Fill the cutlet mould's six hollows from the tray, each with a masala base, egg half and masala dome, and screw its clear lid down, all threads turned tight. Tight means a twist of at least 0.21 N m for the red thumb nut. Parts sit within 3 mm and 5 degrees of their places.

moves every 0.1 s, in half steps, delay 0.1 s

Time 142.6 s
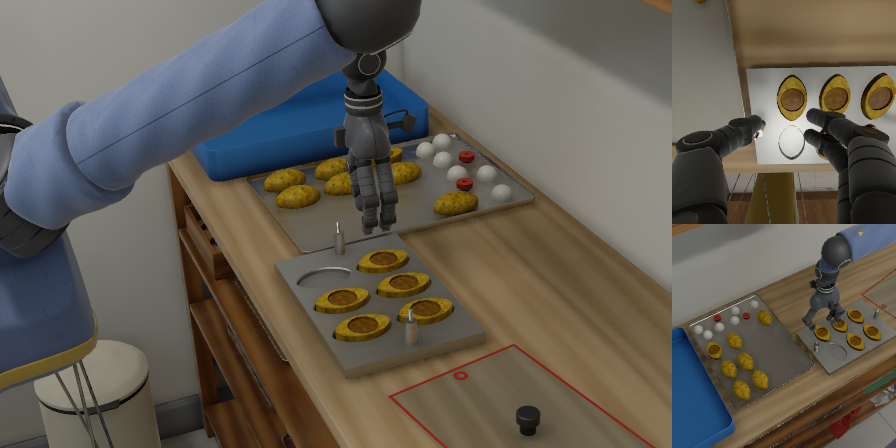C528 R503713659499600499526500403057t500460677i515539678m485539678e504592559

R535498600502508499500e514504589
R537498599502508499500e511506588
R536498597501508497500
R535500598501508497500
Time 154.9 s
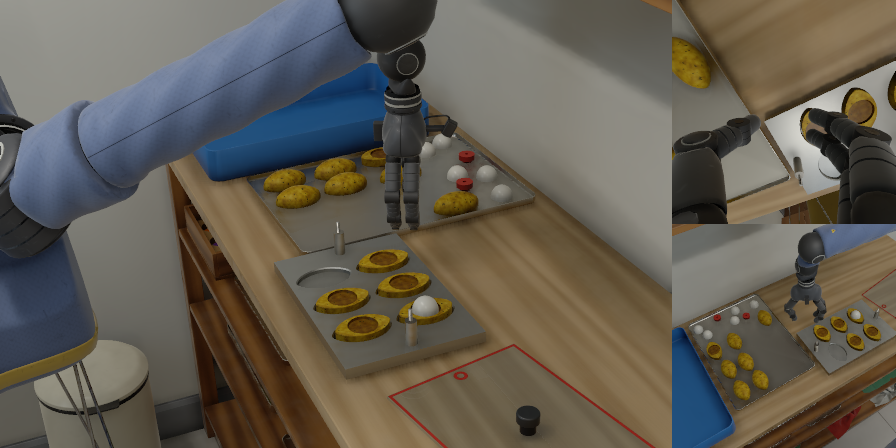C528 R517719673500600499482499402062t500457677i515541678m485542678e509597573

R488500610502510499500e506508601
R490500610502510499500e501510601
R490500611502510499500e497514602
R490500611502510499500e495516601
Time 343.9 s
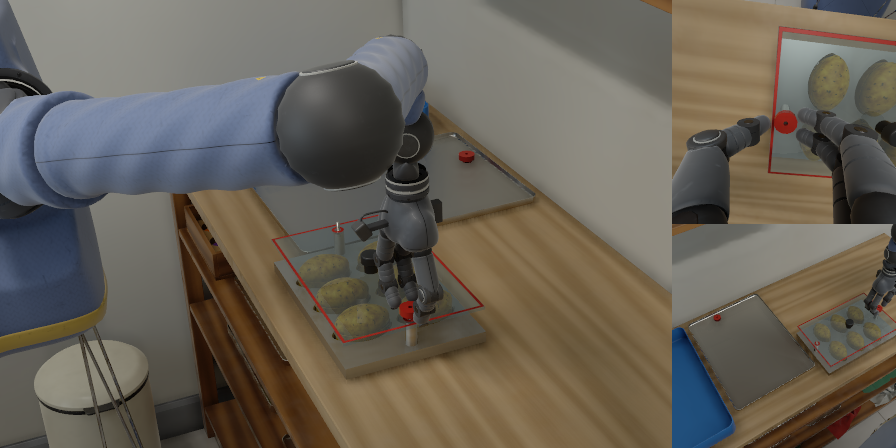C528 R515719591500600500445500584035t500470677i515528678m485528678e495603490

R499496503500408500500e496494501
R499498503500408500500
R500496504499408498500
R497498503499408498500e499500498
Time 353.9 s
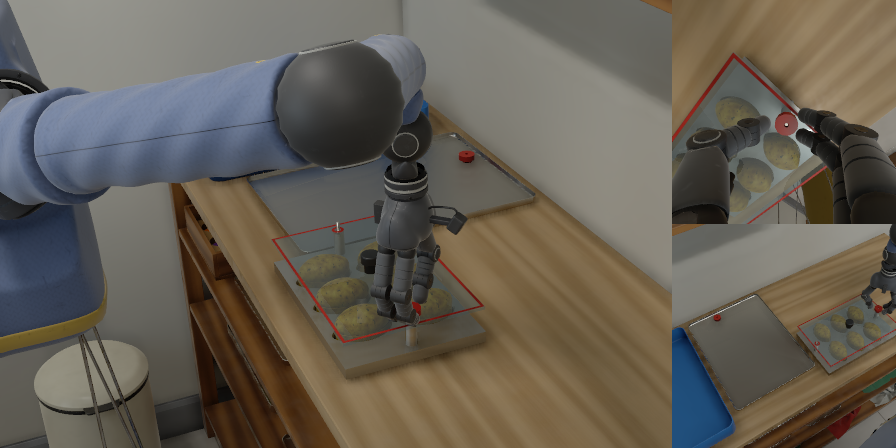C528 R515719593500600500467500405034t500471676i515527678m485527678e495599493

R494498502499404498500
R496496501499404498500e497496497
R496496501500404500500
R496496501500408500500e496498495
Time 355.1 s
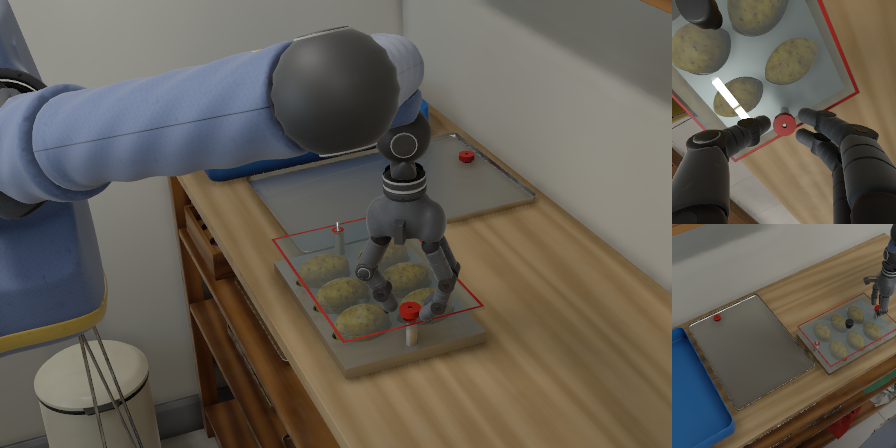C528 R514719592500600500596500474034t500471676i515527678m485527678e494597493

hold
Rt500508500i500496500m500492500
Rt500509500m500491500
Rt500504500i500496500m500496500
Rt500499500i500496500m500501500
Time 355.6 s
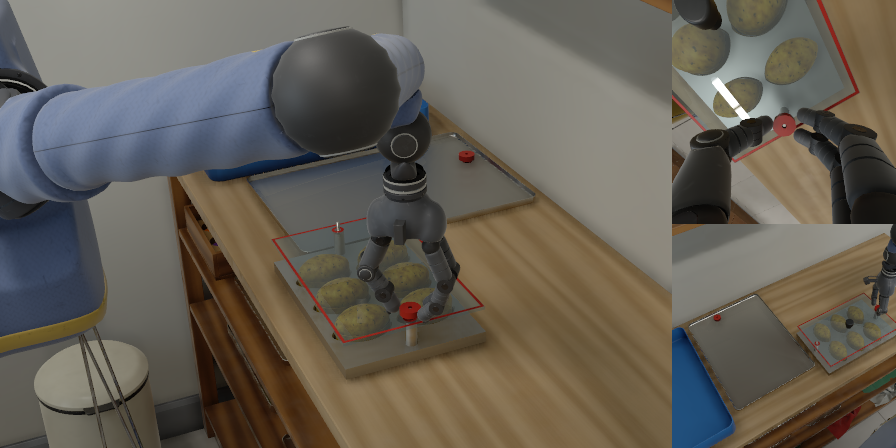C528 R514719592500600500596500473025t500476677i515524678m485523678e494597493

Ri500496501
Ri500496501
Rt500503499i500500499m500498500
Rt500507498i500498498m500495499
Rt500510497i500496498m500493498
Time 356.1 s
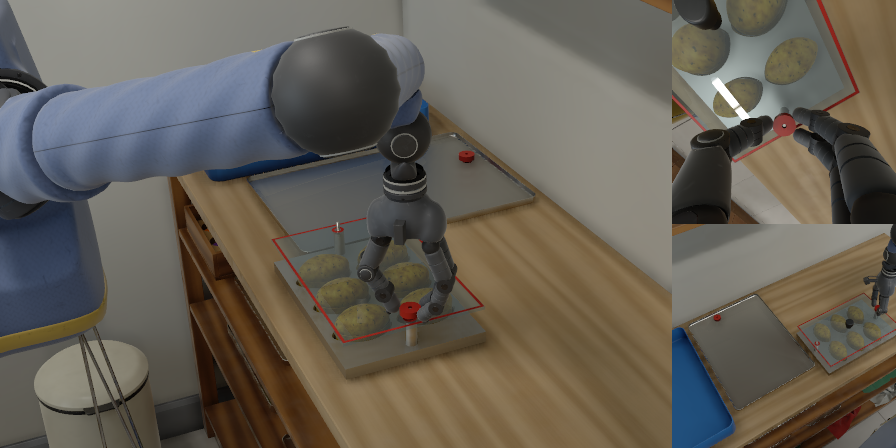C528 R514719592500600500596500473023t500476676i515520677m485523678e494597493

Rt500510497m500493498
R498496501500510500500t500510497i500495499m500492498
R498496501500526500500e497498497
R499496503500550500500
R499496503500574500500
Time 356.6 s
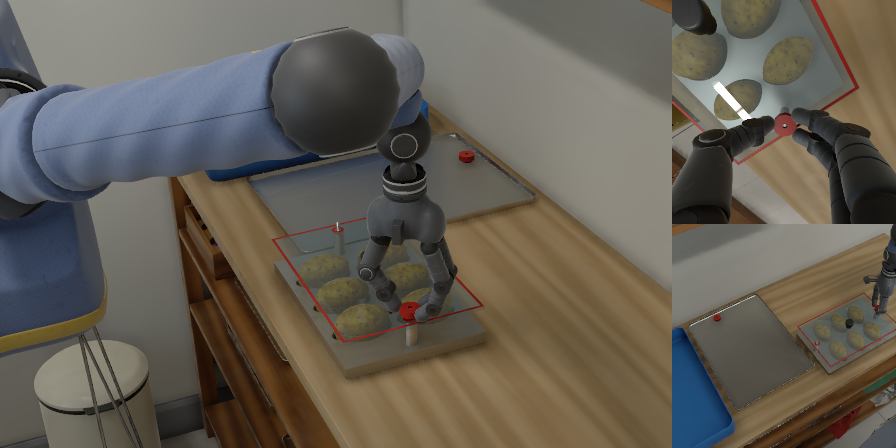C528 R514719592500600500592500460021t500477676i515519677m485522678e494596493

R499498503500588500500e501512491
R499498503500592500500
R499496503500592500500e500508496
R501496502502594499500
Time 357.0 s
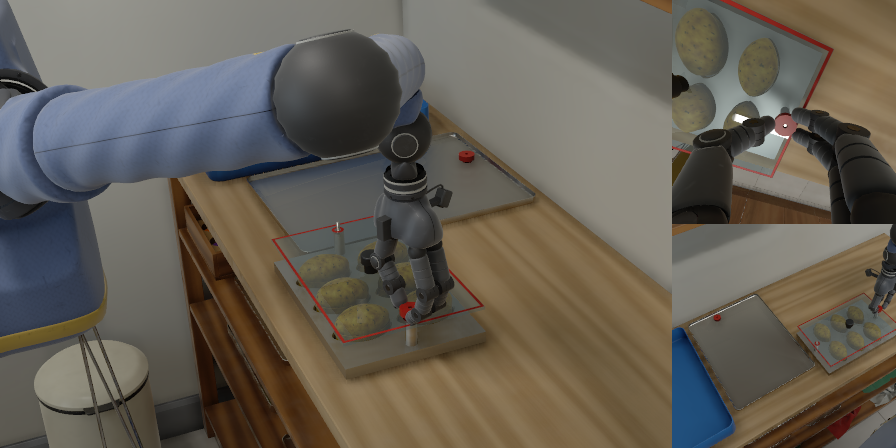C528 R514719593500600500555500417021t500477676i515519677m485522678e495598493

R501498502502592499500e498510494
R499498503500592500500
R499496503500594500500
R501498502502594499500e497508493
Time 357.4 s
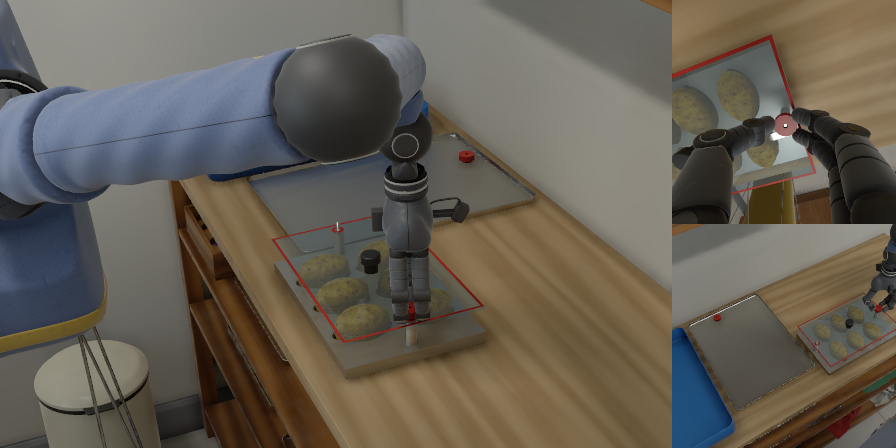C528 R515719592500600500479500402021t500477676i515519677m485523678e495599493

R499498503502596499500
R499496503500594500500
R499498503500594500500e501514491
R498498501502594499500
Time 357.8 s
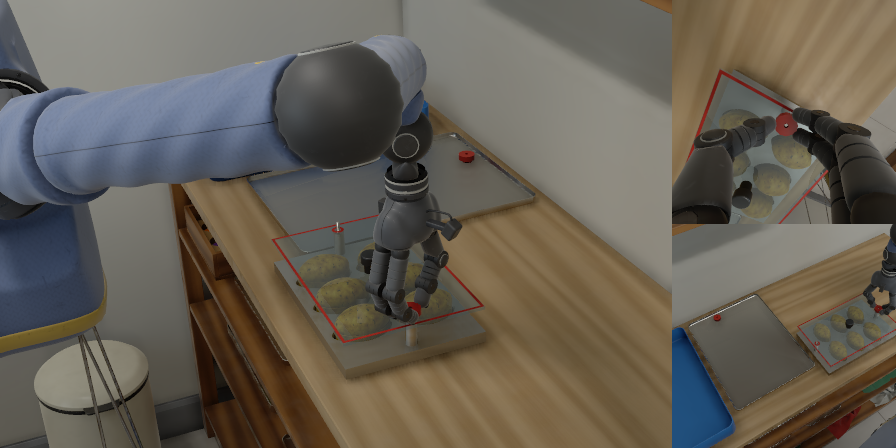C528 R515719592500600500420500440021t500478676i515520677m485523678e495600492

R498496501502592499500i500494498m500491497e496510489
R499498503500592500500
R499498503500592500500e500510496
R499496503502592499500e496510489
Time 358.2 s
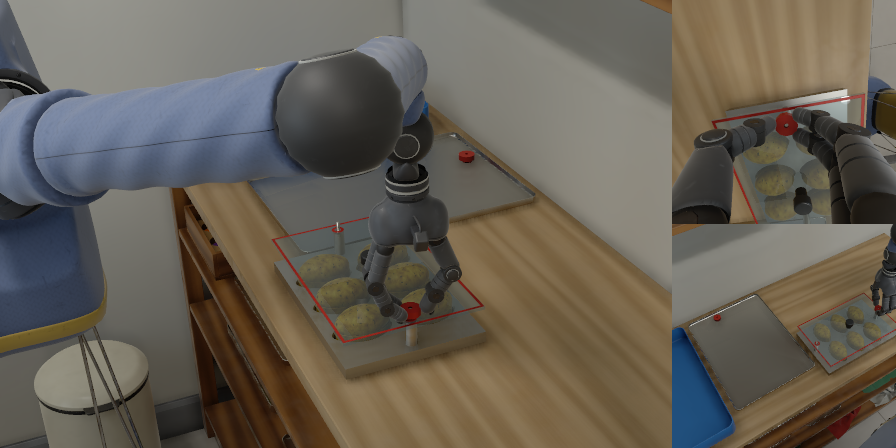C528 R515720592500600500400500507021t500478676i515520677m485523678e495602491

R497496503502594499500
R497498503502592499500e498508494
R499496503500592500500
R500496504500592500500e499508492
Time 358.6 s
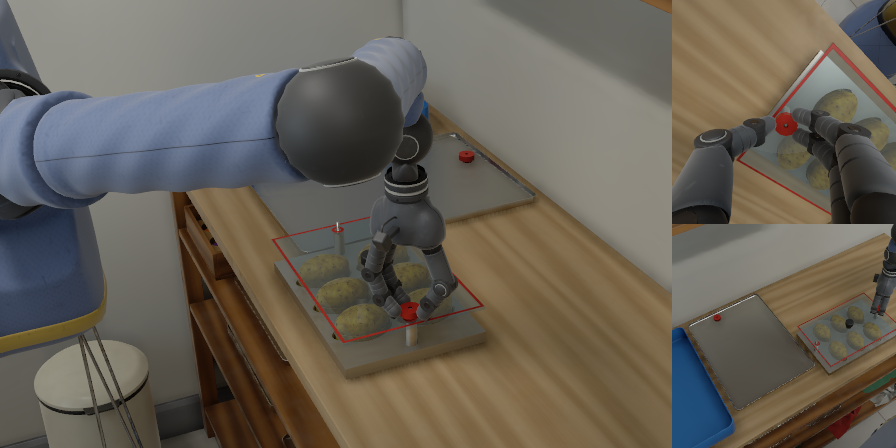C528 R515720591500600500428500569020t500478676i515520677m485522678e495603491

R500498504502594499500
R500496504502594499500e497508493
R500496504500592500500
R500496504500592500500e500510494
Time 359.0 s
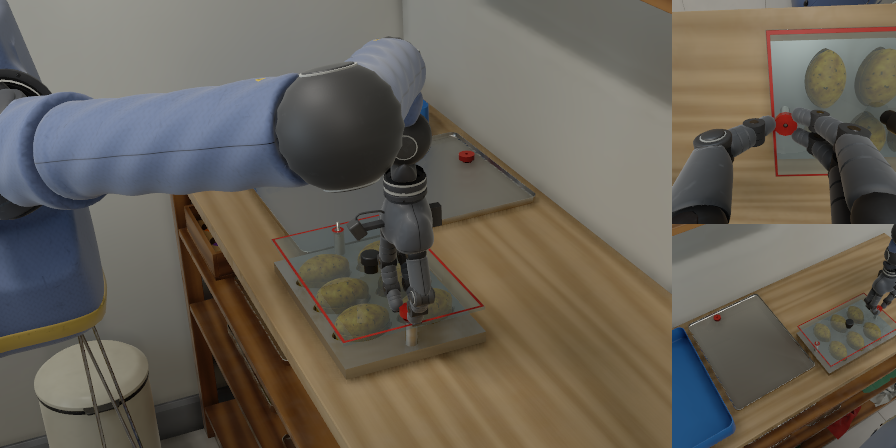C528 R514720591500600500490500600020t500477676i515519677m485522678e495604491

R500496504502594499500e496510491
R499496503502594499500
R499496503502592499500e497510493
R500496504500592500500
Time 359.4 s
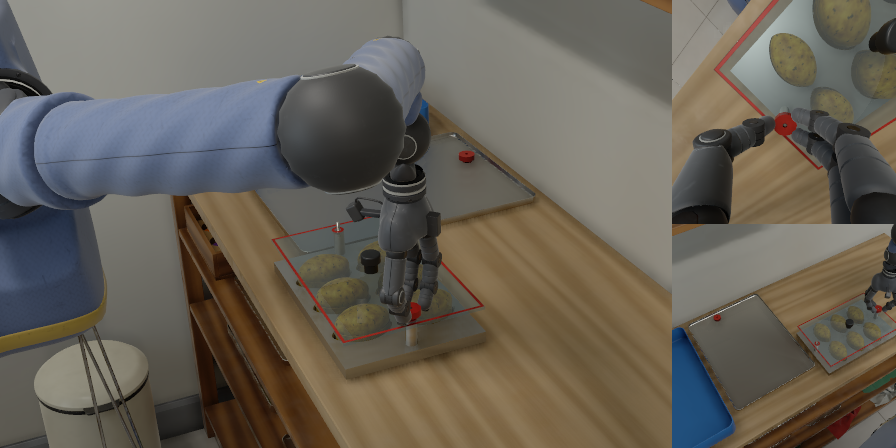C528 R514720592500600500557500582020t500477676i515519677m485521678e495605490

R500496504500590500500e500504500
R501496502502572499500
R499496503502550499500
R499496503500526500500
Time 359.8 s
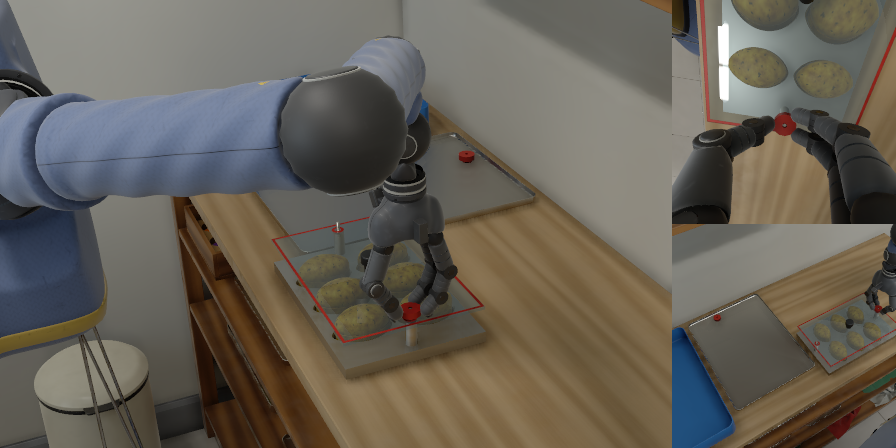C528 R514720592500600500593500536020t500477676i515518677m485521678e495606490

hold
R499496503499500498500
hold
Rt500507498i500497499m500495499
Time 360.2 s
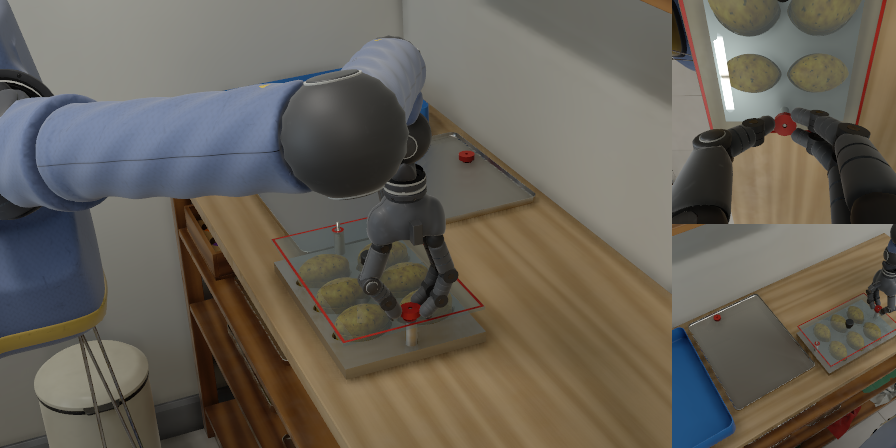C528 R514720592500600500596500529020t500477676i515518677m485521678e496606490

Rt500503499i500499499m500498499
R500496500500496500500t500499500i500501500m500501500
R500496500500482500500t500498500i500502500m500502500
R498498501499466498500t500497500i500503500m500504500e498502494
R498498501499442498500t500496500i500504500m500505500
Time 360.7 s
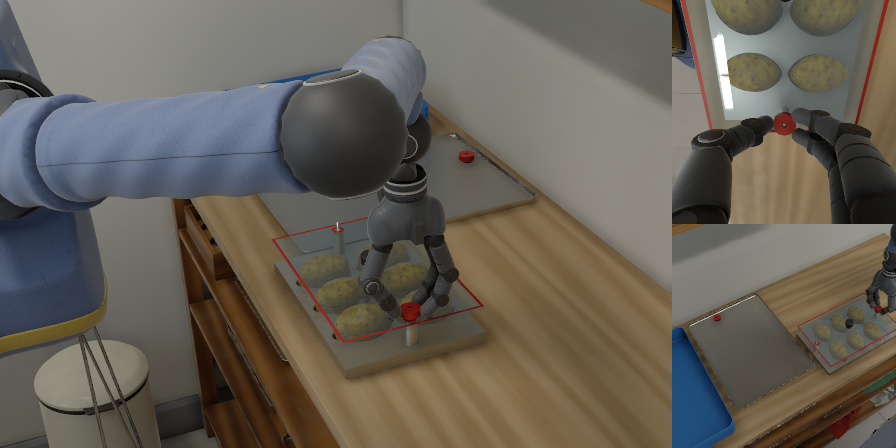C528 R514720592500600500593500537025t500474677i515520677m485522678e496606490

R498496501500420500500i500504500e495498493
R500498500500410500500
R498496501499406498500i500503501e497498497
R498498501499408498500i500503501m500501500
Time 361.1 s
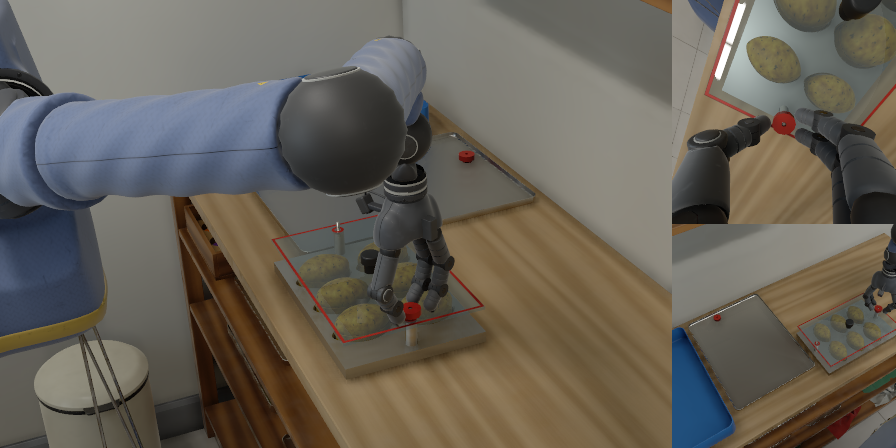C528 R514720592500600500556500583032t500471677i515524677m485527678e495605490

R498496501500406500500i500503501e495496498
R498498501498406501500
R500496500497404499500
R500496500499404498500i500501500e497500497
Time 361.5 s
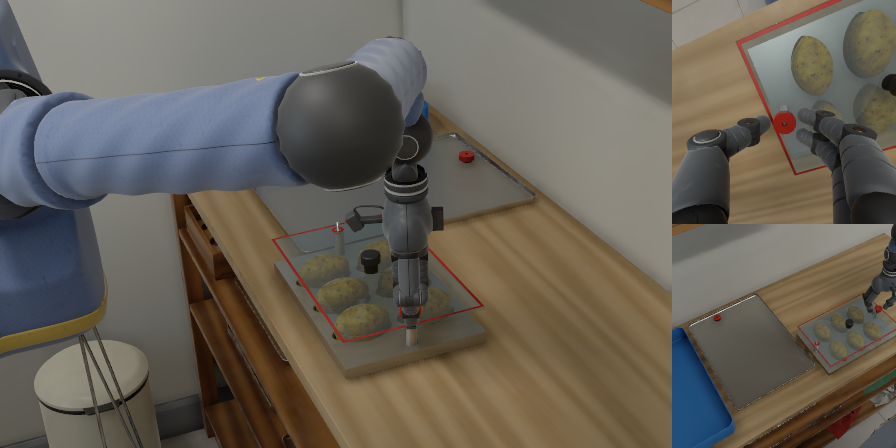C528 R514720592500600500496500600034t500471677i515527678m485527678e495604490

R498498501500404500500
R499498503500406500500e497496499
R499498503499404498500
R499496503499404498500
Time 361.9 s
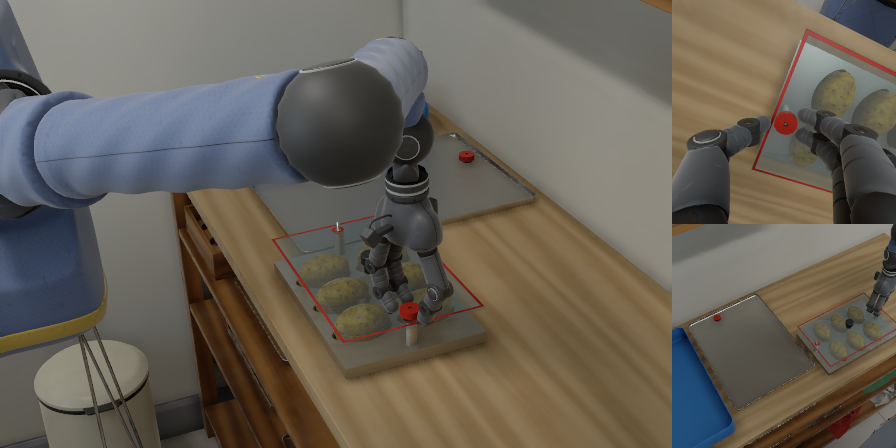C528 R515720592500600500431500572034t500471677i515527678m485527678e495603491

R497498503498404501500e502502499
R497496503500404500500e498496501
R497496503499404498500
R497498503499404498500e498496501
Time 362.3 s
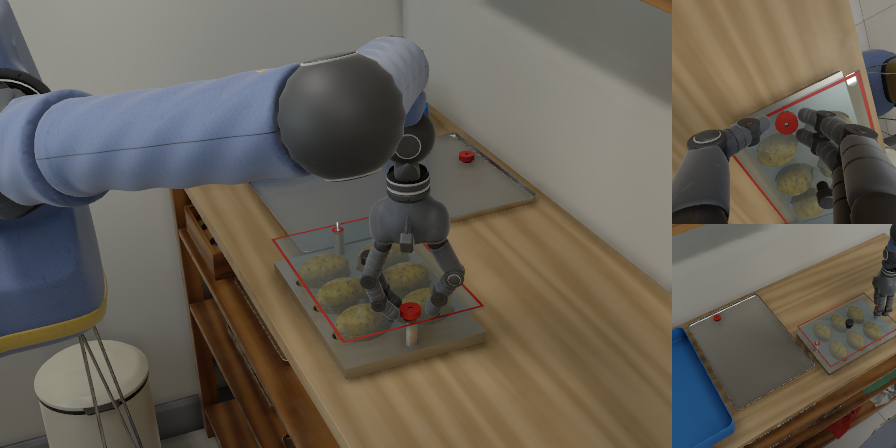C528 R515720592500600500400500498034t500471677i515527678m485527678e495601491

R497498503499404498500
R497496503499406498500
R496496501500406500500e497498499
R498496501498404501500
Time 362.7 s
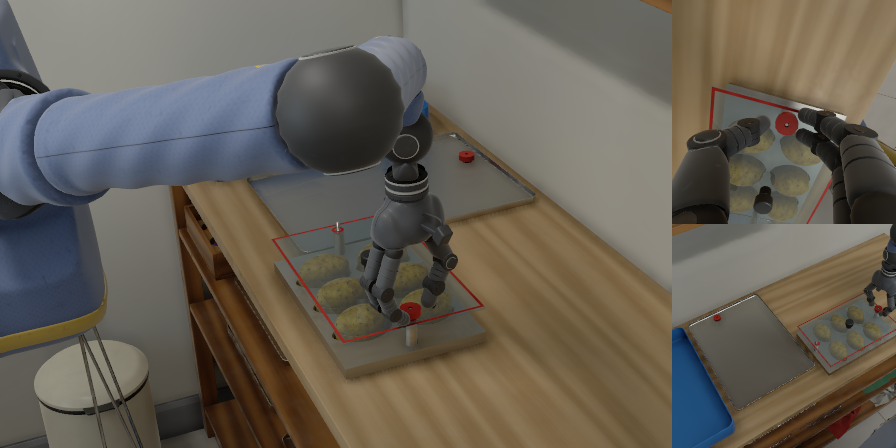C528 R515720593500600500426500432034t500471677i515527678m485527678e495600492

R497496503499404498500e498496501
R495498504499404498500
R496498501500404500500e497498497
R496498501500404500500
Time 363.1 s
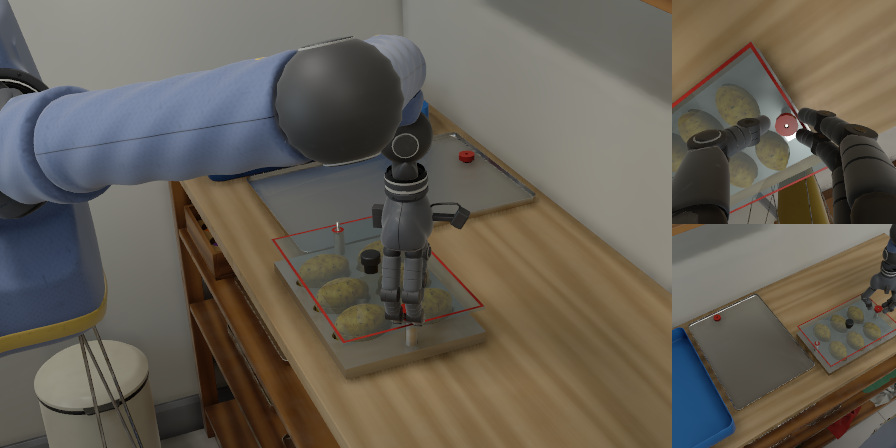C528 R515720593500600500491500400034t500471677i515527678m485527678e495598493

R496496501500404500500
R496496500499404498500e495496498
R496498500499406498500
R496496500497410499500
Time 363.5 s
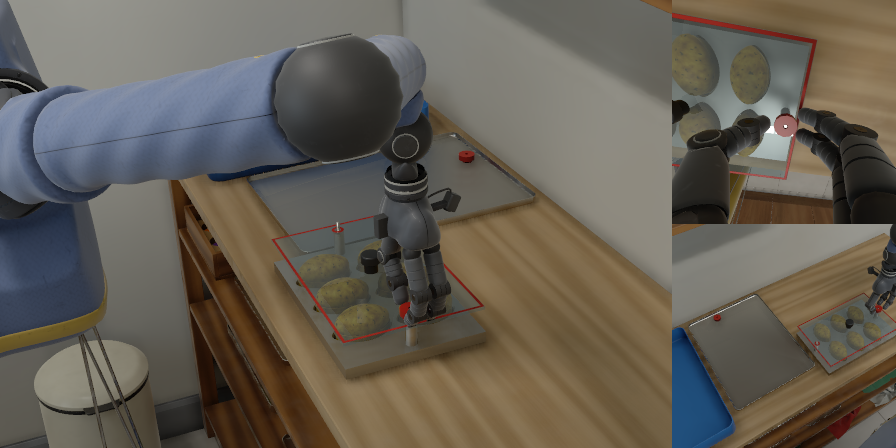C528 R514720593500600500560500420034t500471677i515527678m485527678e494597493

R496496501498432501500
R498498501500456500500e496500495
R498498501500478500500
hold
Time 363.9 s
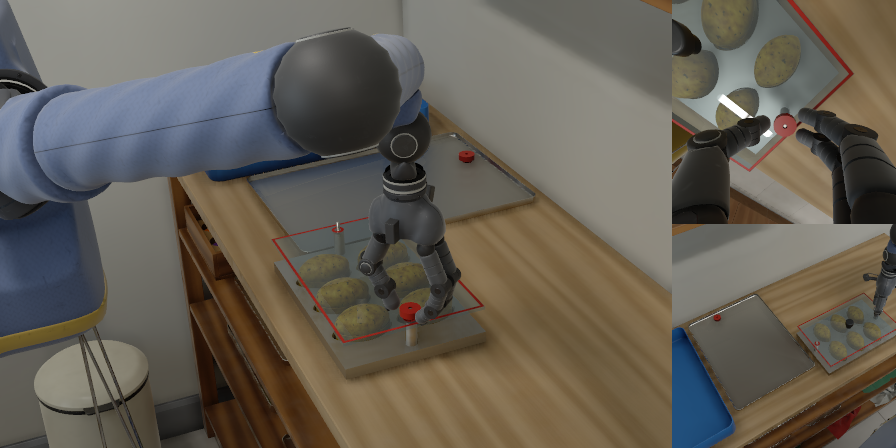C528 R514720592500600500589500454034t500471677i515527678m485527678e494596493

hold
Rt500501500i500499500m500499500
Rt500505500i500495500m500495500
hold
Rt500505500i500495500m500495500
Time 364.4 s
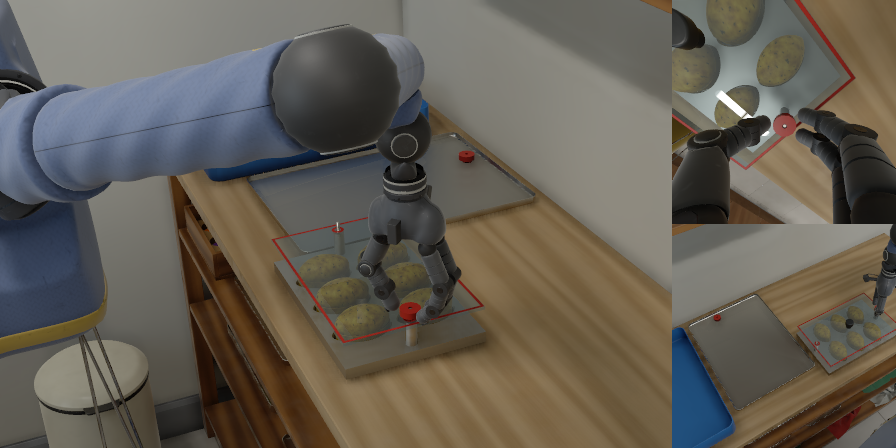C528 R514720593500600500589500455030t500473677i515525678m485525678e494596494

Rt500505500i500495500m500495500
Rt500502500i500499500m500499500
Rt500505498i500498499m500497499
Rt500508496i500496498m500494497
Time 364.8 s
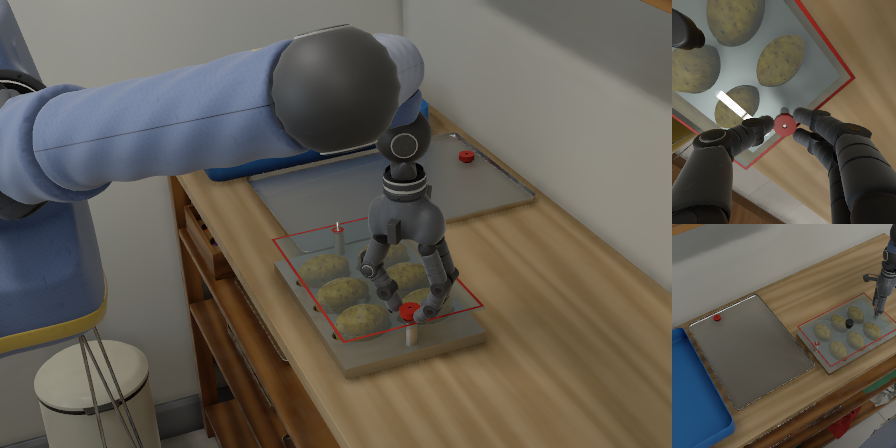C528 R514720593500600500589500455023t500476677i515520678m485523678e494596494

R498498501t500510496i500495498m500492497
R498498501500510500500i500494498m500491497
R498496501500526500500m500492498
R498496501500550500500i500496499
R500496500502578499500t500507498i500499500m500495499e497508493
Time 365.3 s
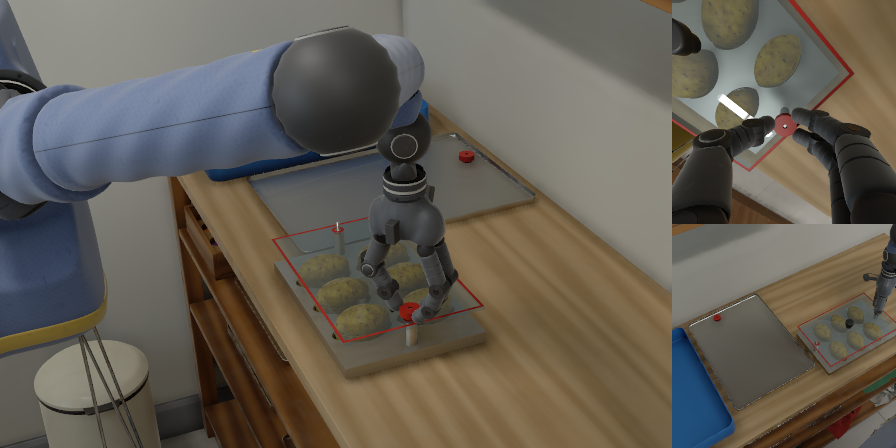C528 R514720593500600500582500443021t500477676i515518677m485522678e494597493

R500496500502592499500i500498500m500494499
R498496501500594500500t500508497m500494498
R498498501500596500500t500510497i500496499m500492498e501510497
R501498502500596500500
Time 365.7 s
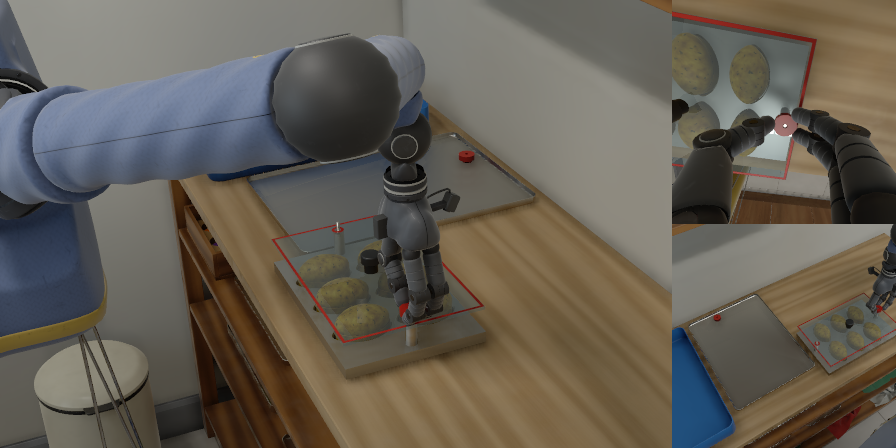C528 R514720592500600500527500404021t500477676i515519677m485522678e495598493

R499496503500596500500e500508496
R498496501502598499500
R500498500502596499500e496508491
R500498500501596502500
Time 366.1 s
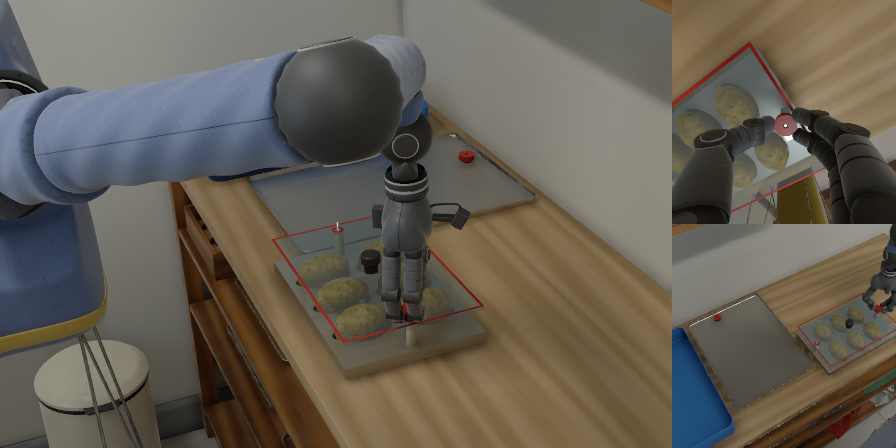C528 R515720592500600500456500410021t500478676i515519677m485523678e494599492

R498496501500596500500
R498498501500596500500e499512492
R498498501500596500500t500508497i500494498m500491497
R498496501500596500500e498510490
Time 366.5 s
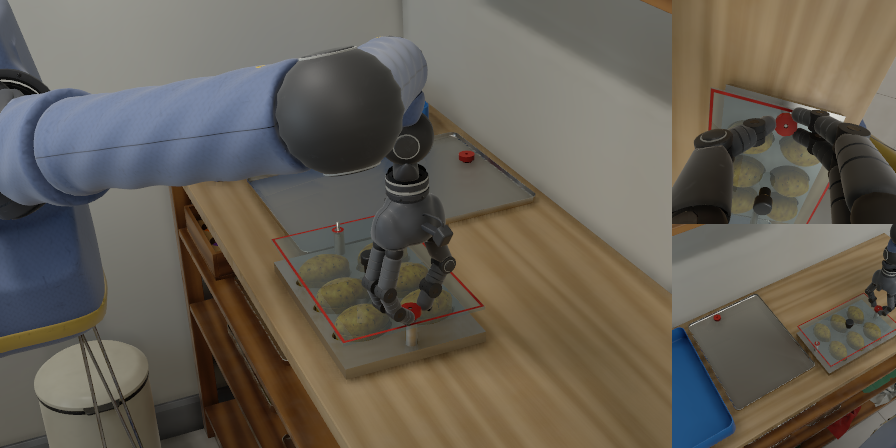C528 R515720592500600500407500463021t500478676i515519677m485523678e495601492

R498496501502596499500
R499498503502594499500e497508493
R499498503500596500500
R499496503500596500500
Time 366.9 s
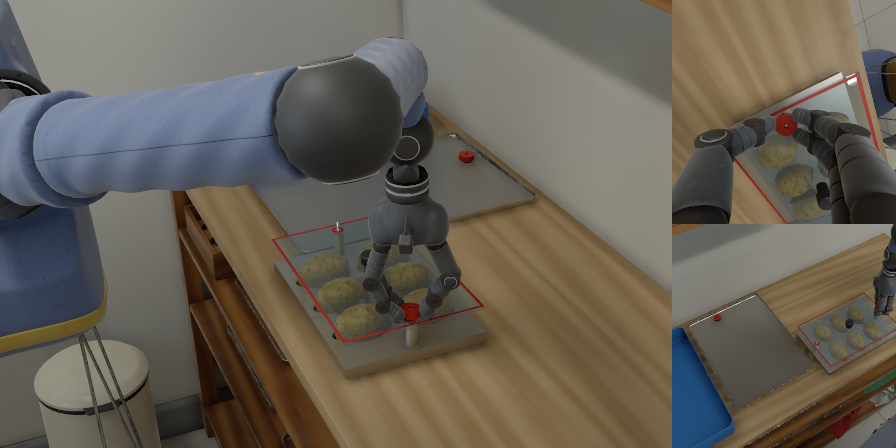C528 R515720591500600500403500525020t500478676i515519677m485523678e495602491

R499496503500596500500e498508494
R499496503502596499500
R499496503501596497500e497510493
R499496503500582500500
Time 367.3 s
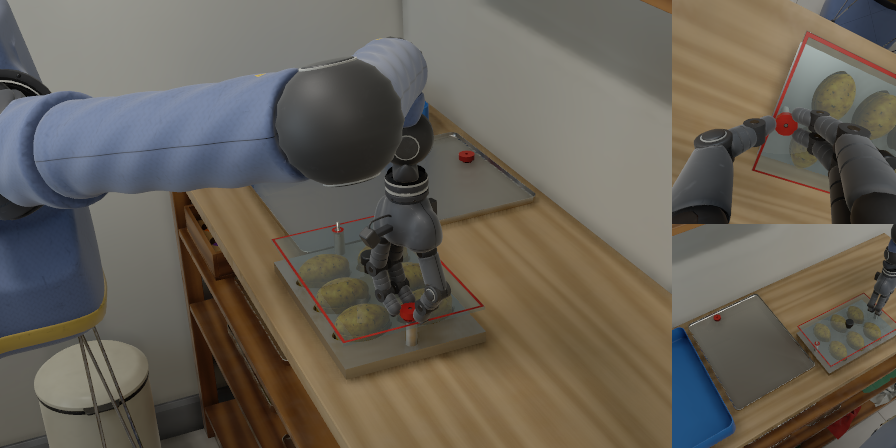C528 R514720591500600500445500583020t500478676i515519677m485522678e495603490

R500496504500558500500
R501496504500532500500
hold
R501496502499504498500
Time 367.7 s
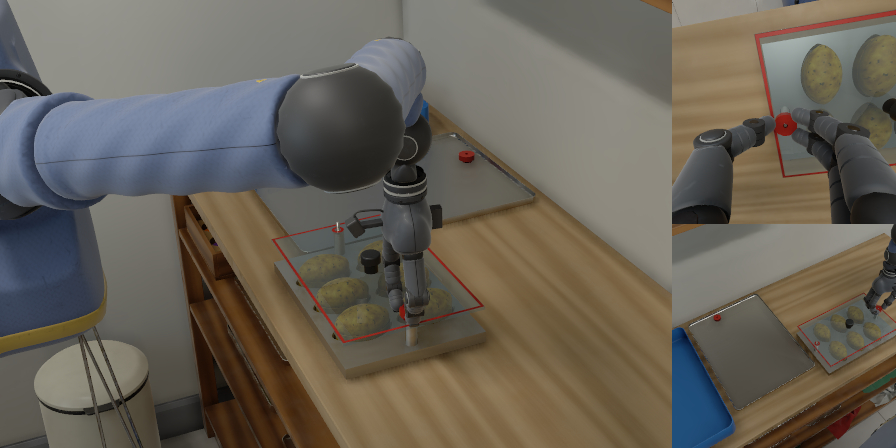C528 R514720591500600500487500599020t500477676i515519677m485522678e495604490

hold
hold
R501496502502502499500
R501496502502516499500t500513495i500491497m500489496e494502491
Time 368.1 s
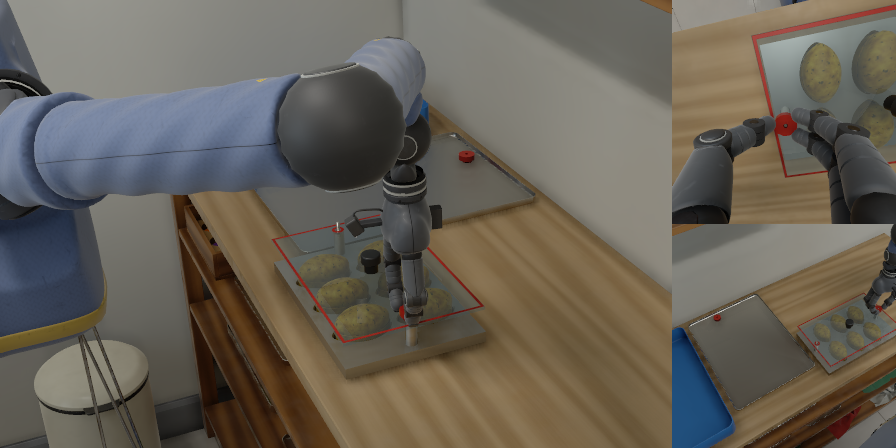C528 R514720591500600500488500599020t500477676i515519677m485522678e495604490

R499496503500532500500t500516494i500489496m500487495
R499496503500542500500t500517494m500486495
R499496503500548500500
R499496503499546498500e499502496
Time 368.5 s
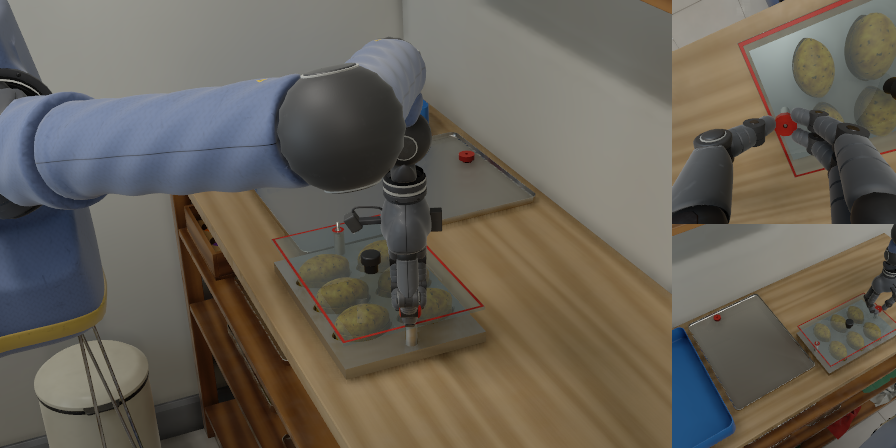C528 R514720591500600500513500599019t500478676i515518677m485521677e495605490

R499496503499540498500t500516494
R501496502500524500500
hold
hold
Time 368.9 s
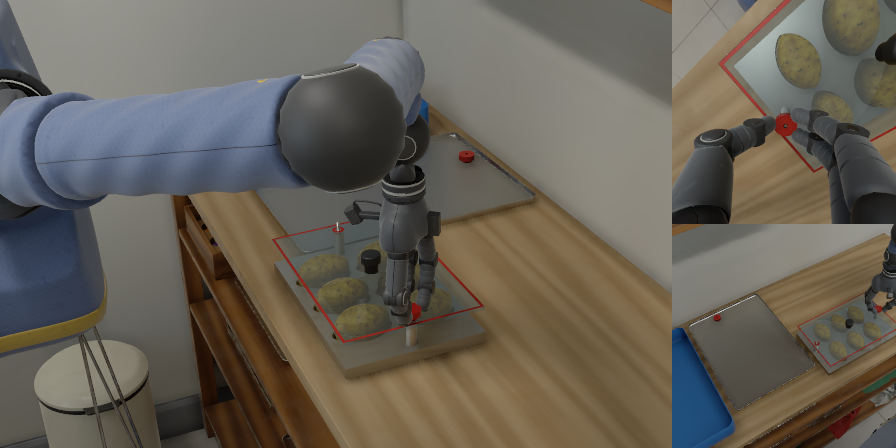C528 R514720592500600500535500594019t500478676i515518677m485521677e495605490

R498496501501514497500
R498496501501526497500t500515494i500490496m500488496
R499496503500528500500
R499496503500526500500e499502496
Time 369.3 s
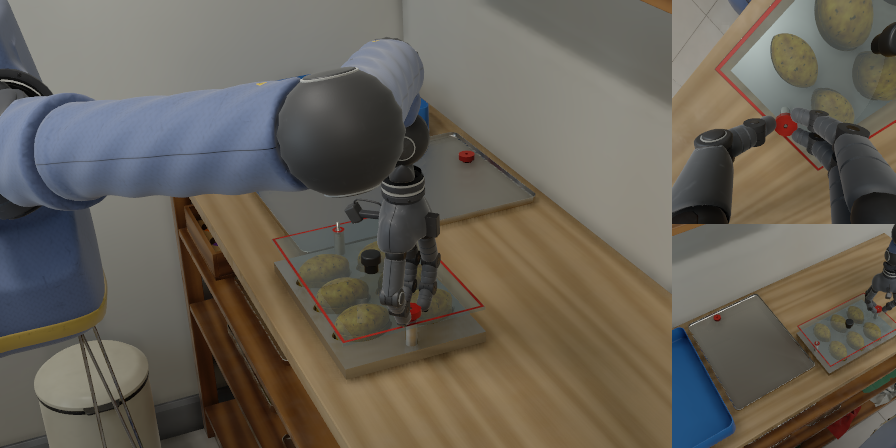C528 R514720592500600500546500589019t500478676i515518677m485521678e495605490

R499496503500518500500
hold
hold
R500496500t500512496i500493498m500490497
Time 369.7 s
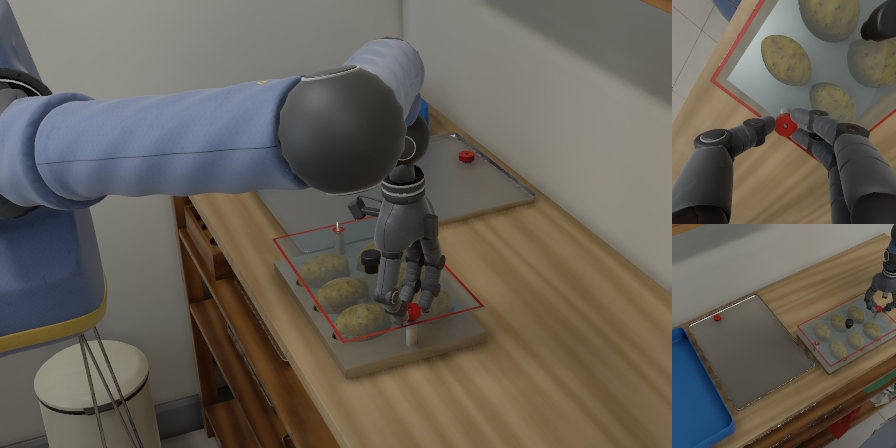C528 R513720592500600500554500584020t500478676i515518677m485522678e495605490

Rt500504499i500498499m500496499
Rt500499500i500501500m500501500
Rt500498500i500502500m500502500
Rt500497500i500503500m500503500
Rt500496500i500504500m500504500
Rt500495500i500508500m500504500
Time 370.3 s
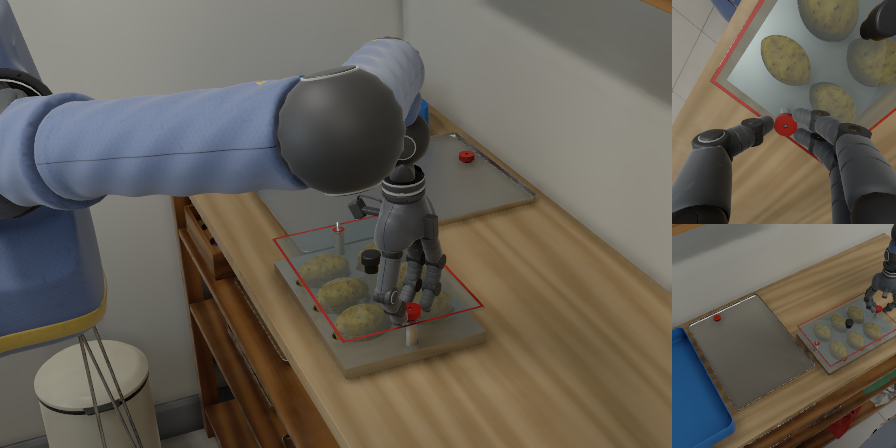C528 R514720592500600500555500584026t500474677i515521677m485525678e495605490

Ri500508501m500502500
Rt500498500i500508501m500501500
Ri500503501
R497496503i500500501
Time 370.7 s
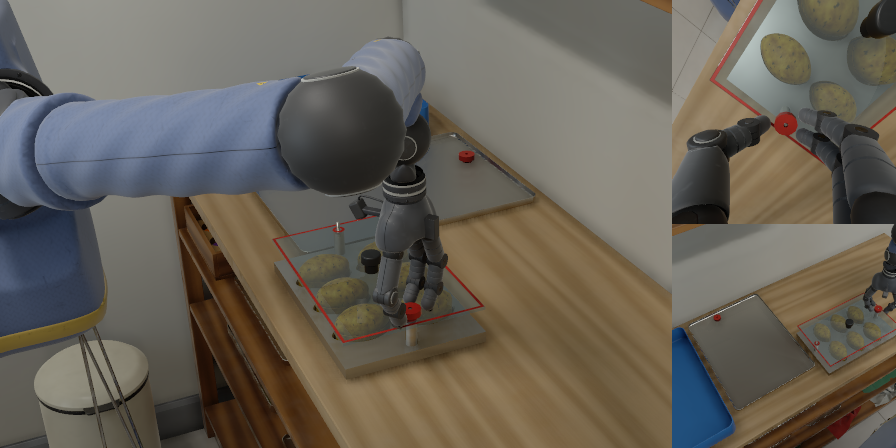C528 R514720591500600500555500584035t500471677i515529678m485528678e495605490

R497486503i500499500
R496474501
R497458503
R500446511500498500500e487458505
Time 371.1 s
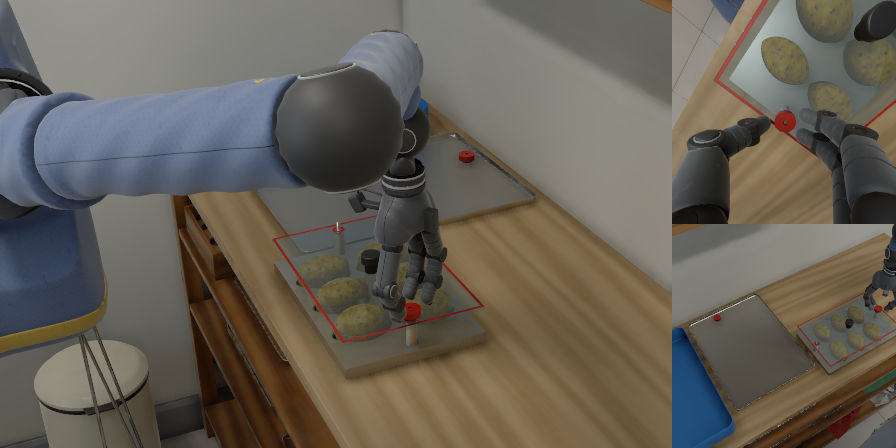C528 R514715592500600500555500584035t500471677i515528678m485528678e494603489

R505456530500492500500e497440529
R510472552499488498500e516452552
R516488578500484500500e537472571
R521496595500478500500e548480589
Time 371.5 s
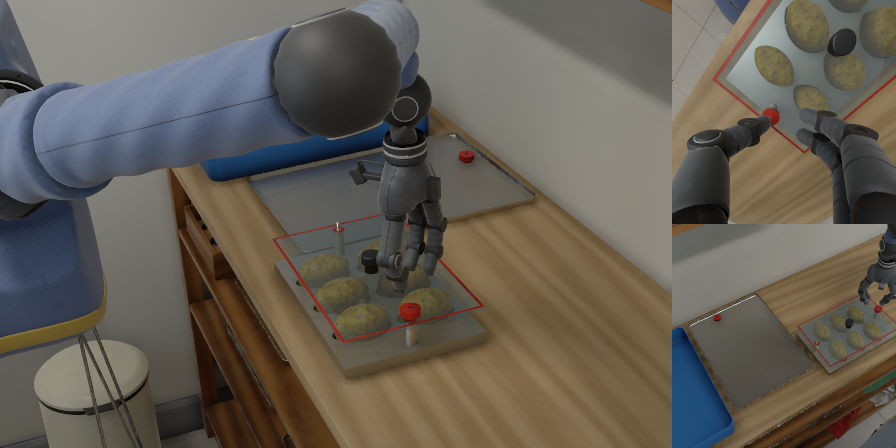C528 R516708603500600500547500588035t500471677i515528678m485528678e498592501

R522500603500476500500e549484597
R521498608500476500500e546488600
R521498608502476499500e539490599
R523498607501474497500e535490598
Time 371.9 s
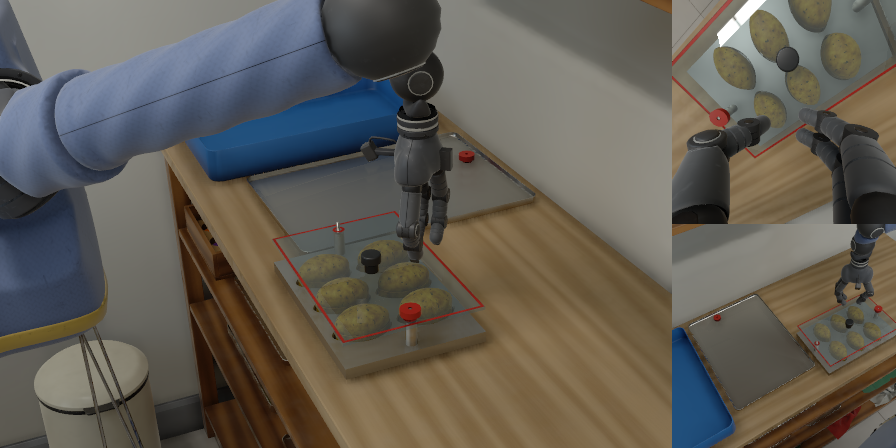C528 R522709626500600500530501595035t500471677i515528678m485528678e508587525

R520500606502474499500e531494600
R521498608502476499500
R523498607501476497500
R523500607501476497500e520500600
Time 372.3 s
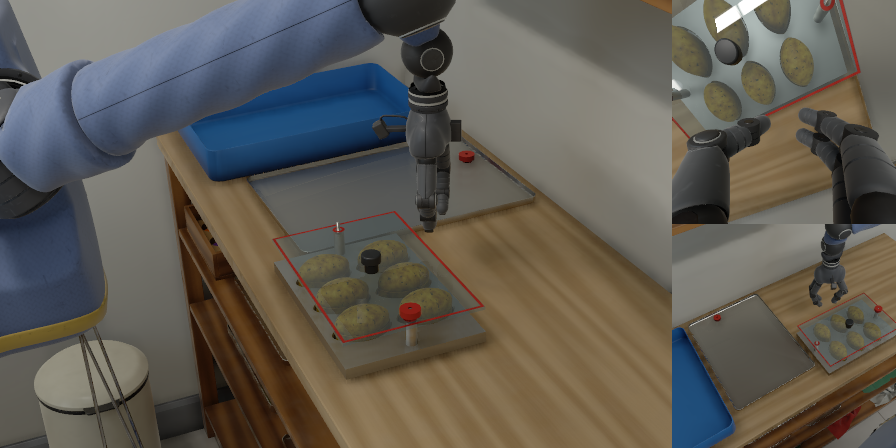C528 R527709649500600499512501599035t500471677i515528678m485528678e514586548

R523500607502476499500e515500602
R520502606502474499500e511504599
R522506605501474497500e515524597
R522506605501476497500
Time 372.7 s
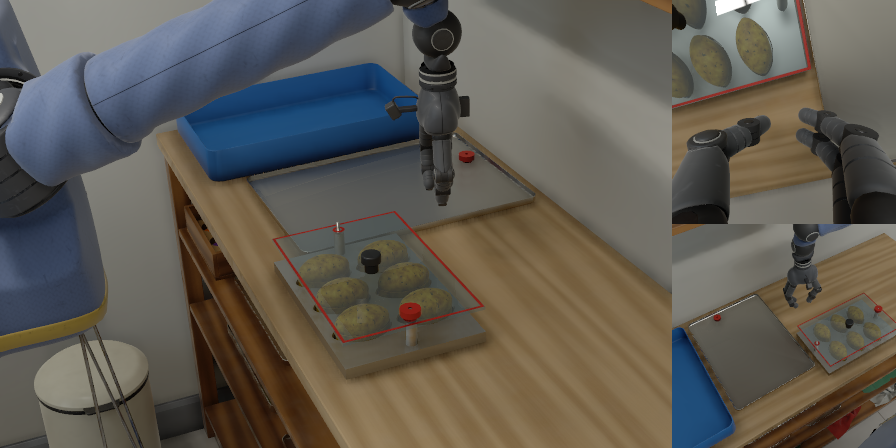C528 R532710673500600500492500600035t500471677i515528678m485528678e516586572

R523512607502476499500
R522512605501474497500
R522514605501474497500e493518608
R522512605501476497500e487516608
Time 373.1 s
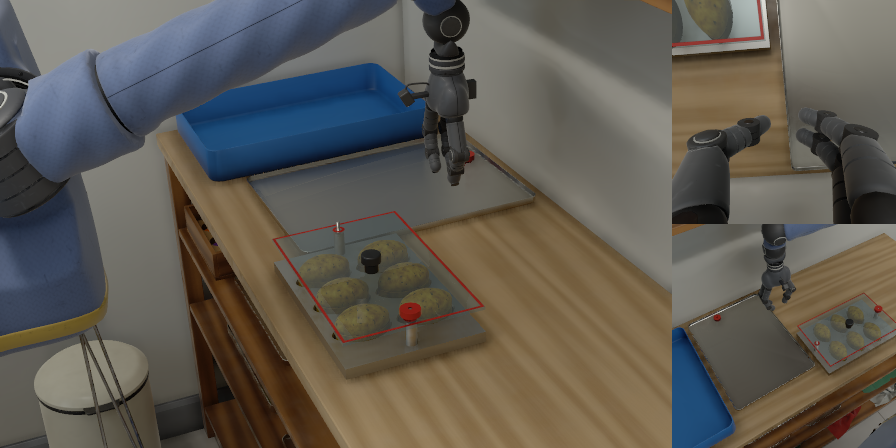C528 R538714696500600500473500596035t500471677i515528678m485528678e516590595

R523512607501476497500e483522610
R523512607501474497500e478526614
R522512605501474497500e473528616
R522512605501476497500e468532614
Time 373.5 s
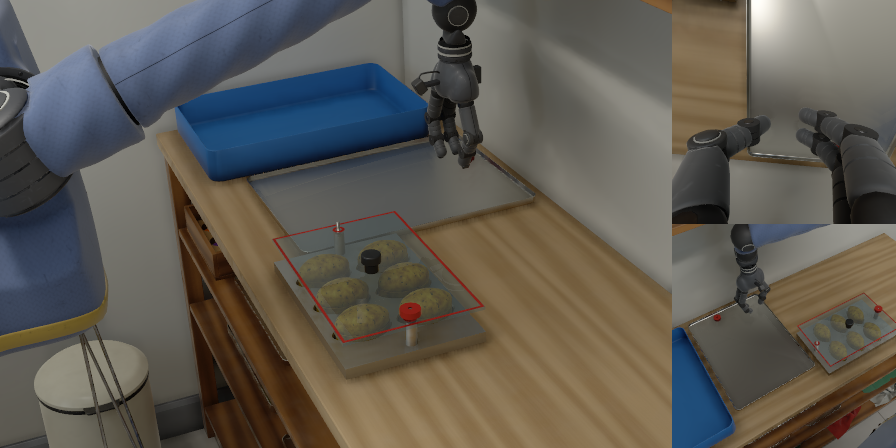C528 R543717720499600499455500589035t500471677i515528678m485528678e510595620

R522512605501476497500e461536614
R522514605501474497500e454542622
R523514601501476497500e448550619
R521514591501480497500e450566612
